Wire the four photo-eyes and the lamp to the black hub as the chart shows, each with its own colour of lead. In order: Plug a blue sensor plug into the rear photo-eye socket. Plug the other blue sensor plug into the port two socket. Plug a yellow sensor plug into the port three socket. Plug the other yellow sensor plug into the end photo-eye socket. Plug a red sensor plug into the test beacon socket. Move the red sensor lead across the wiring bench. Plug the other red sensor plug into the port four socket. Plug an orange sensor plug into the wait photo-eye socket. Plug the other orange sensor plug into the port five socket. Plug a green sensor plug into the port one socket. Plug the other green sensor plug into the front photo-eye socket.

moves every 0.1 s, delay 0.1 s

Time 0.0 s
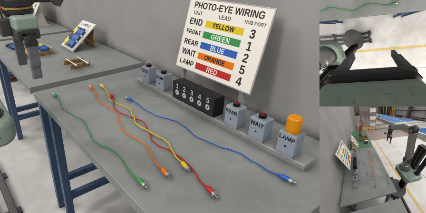C525 R425556422500600500559500419110e357489480

hold
B500496500
B500484500
B500469500
B500456500
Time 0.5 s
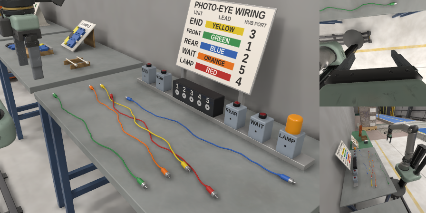C525 R428556419500600500558500419110e358489478

B500448501
B500445501
B500446500
B500452500
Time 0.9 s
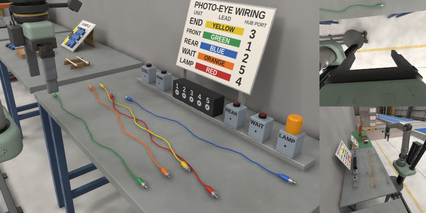C525 R442557400500600500559500419110e371489460

B500463500
B500477500
B500491500
hold
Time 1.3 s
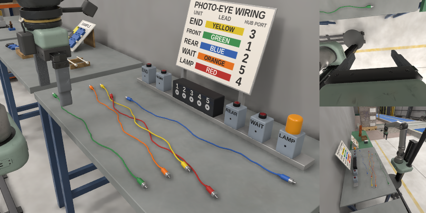C525 R450557388500600500559500419110e381489446

hold
R510503504501501499500 B500499500
R522507508501502498500
R534510512501504498500
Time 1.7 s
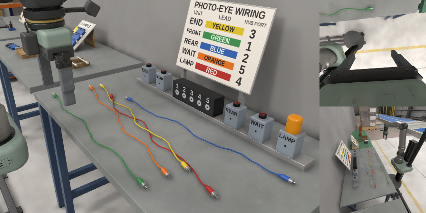C525 R453557389501600501558500418110e382489446

R540511516502505497500
R545513517503505496500
R547515517503506495495
R546517518503507495500
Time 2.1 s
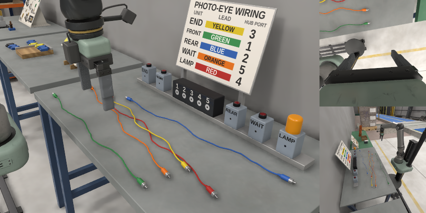C525 R472563396506600504551500414110e393491444

R546518517503507495494
R546520517503507494500
R546521517503508493492
R545522517503509493500
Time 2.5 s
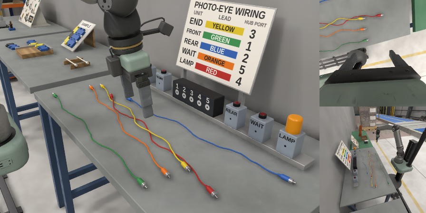C525 R493571403514599507541501409091e405496443

R545523516502509492492
R544524515502509492500
R544524516502509492490
R544524515502510492500
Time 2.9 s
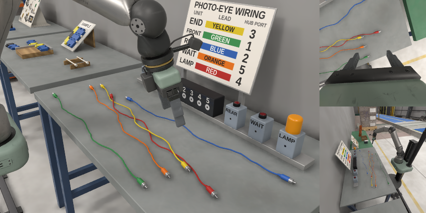C525 R513582410526596508528500404073e417502443

R544524515502510491491
R544525515501509491500
R543525514501510491490
R544525514501510491500
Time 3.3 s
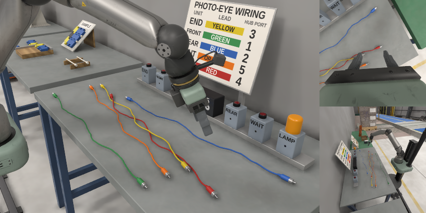C525 R533593417539592505514500401054e428510444

R543525514501510491491
R543526514500510491500
R543526513499510491491
R543526513499510491500
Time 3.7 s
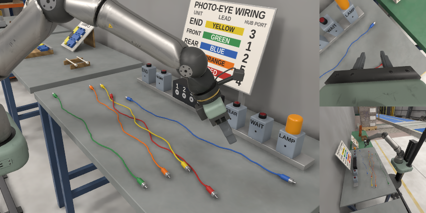C525 R552605423550586499498500400036e440521448

R542527513499510491493
R541527512499510491500
R540528512499510491500
R536529511498509491500
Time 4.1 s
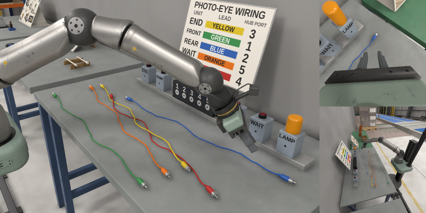C525 R571617428560579490483501402029e452538455

R531529509498508492500
R522523506498506494500
R514516503498504496497
R507507501499502498497
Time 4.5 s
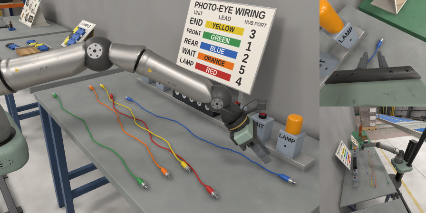C525 R583629432566573481472500404028e459558461

hold
hold
R500500500
hold
hold
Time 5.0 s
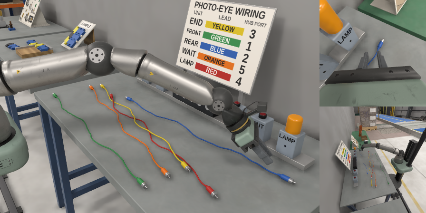C525 R584630432566572480471500404026e460562462

hold
R502505498
R504510496
R505515494
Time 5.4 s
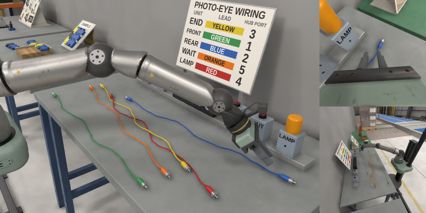C525 R585631432566572480471500404026e460563462

R506515495
R505513496
R504510496
hold
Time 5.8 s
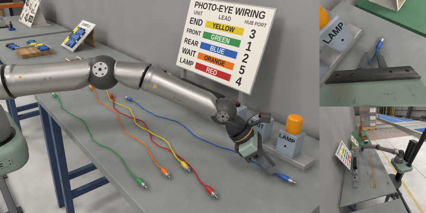C525 R587637430566572480471500404026e462571458

hold
hold
R500500500500500500474
hold
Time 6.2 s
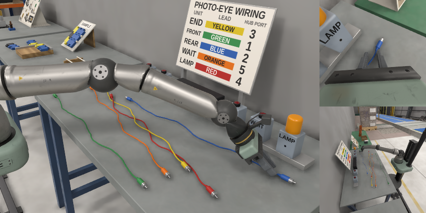C525 R587638429566572480471500404026e462572458

hold
hold
hold
hold
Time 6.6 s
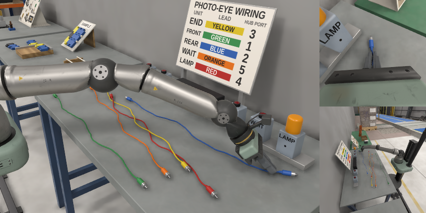C525 R587638429566572480471500404003e462573458

R494496501
R487492502
R478492503
R471496503
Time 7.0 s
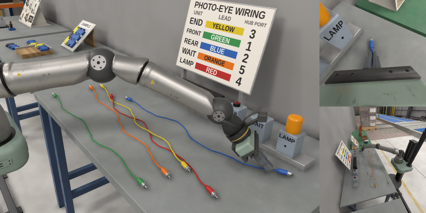C525 R583636430567572480471500404003e461566460

R467498505
R466499505
R467502504
R470503504
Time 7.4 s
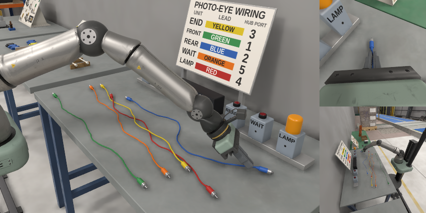C525 R569635432567572480471500404003e456547464

R478506503
R487507501500500500524
R494505500
hold
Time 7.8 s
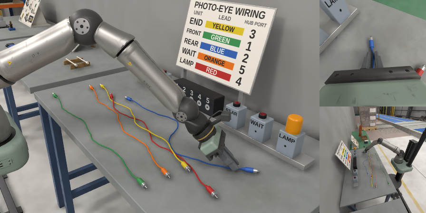C525 R560638433567572480471500404025e452539463

hold
hold
hold
hold
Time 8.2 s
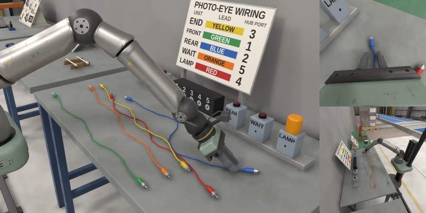C525 R560637433567572480471500404027e452539463

hold
hold
hold
hold
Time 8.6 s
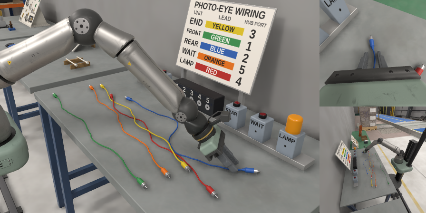C525 R560637433566572480471500404027e452539463

hold
hold
hold
hold
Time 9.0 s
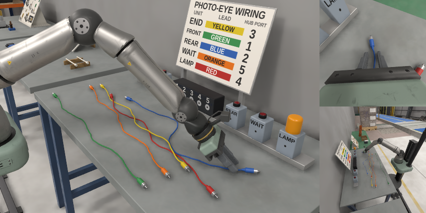C525 R560637433566572480471500404027e452539463

hold
hold
hold
hold
